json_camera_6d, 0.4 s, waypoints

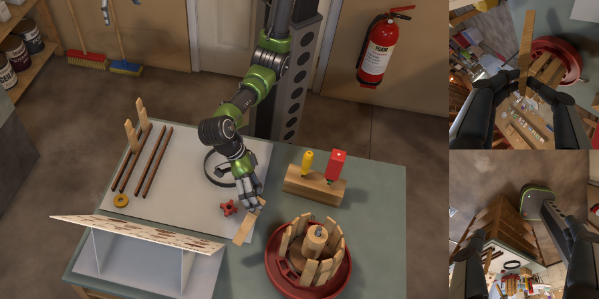R -395 -534 1663, 29 66 69, 67 -65 35, 126, tips 0 -75 146, 12 74 147, -12 74 147. L 88 148 1164, 35 94 5, 41 -20 89, 6, tips 0 11 145, 12 -13 146, -12 -12 147. Base. Camera 1233, 0 -60 -80
{"right": {"position": [-0.395, -0.534, 1.663], "rotation": [-0.680, -0.363, 0.637, 0.673, -0.654, 0.346], "gripper": 0.126, "thumb": [0.000, -0.075, 0.146], "index": [0.012, 0.074, 0.147], "middle": [-0.012, 0.074, 0.147]}, "left": {"position": [0.088, 0.148, 1.164], "rotation": [-0.841, 0.292, 0.455, 0.413, -0.198, 0.889], "gripper": 0.006, "thumb": [0.000, 0.011, 0.145], "index": [0.012, -0.013, 0.146], "middle": [-0.012, -0.012, 0.147]}, "base": [0.000, 0.000, 0.000]}

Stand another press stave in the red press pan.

{"right": {"position": [-0.395, -0.533, 1.662], "rotation": [-0.680, -0.363, 0.637, 0.673, -0.654, 0.345], "gripper": 0.126, "thumb": [0.000, -0.075, 0.146], "index": [0.012, 0.074, 0.147], "middle": [-0.012, 0.074, 0.147]}, "left": {"position": [0.168, 0.254, 1.082], "rotation": [-0.516, 0.111, 0.849, 0.720, -0.481, 0.501], "gripper": 0.000, "thumb": [0.000, 0.001, 0.141], "index": [0.012, -0.004, 0.143], "middle": [-0.012, -0.001, 0.143]}, "base": [0.000, 0.000, 0.000]}
